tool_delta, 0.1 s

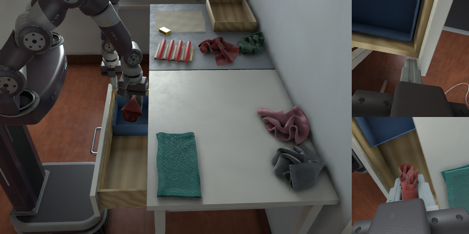R -133 779 906, -1 100 0, 99 1 -13, 28. L -264 917 1211, 1 100 0, -100 1 -6, 0. Base. Camera 1015, 1 67 74, 100 -2 0

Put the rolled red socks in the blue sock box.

R500499500500500500499 L501512501499500500500 B500500500
